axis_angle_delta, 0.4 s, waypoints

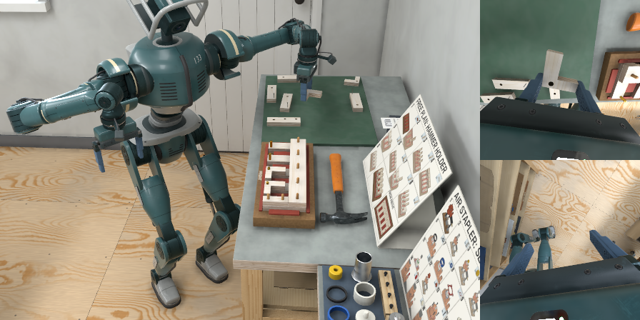R 344 -338 1042, 0 0 -100, 0 -100 0, 110. L 307 395 1017, 0 0 -100, 58 -82 0, 62. Base. Camera 1597 -743 1899, -69 45 -56, 56 83 -3

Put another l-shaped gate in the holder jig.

right position: 0.0 0.0 0.0
left position: 8.0 -13.0 0.1; rotation: -0.06 -0.06 1.00 6.1; gripper: 5.3
base: 0.0 0.0 0.0
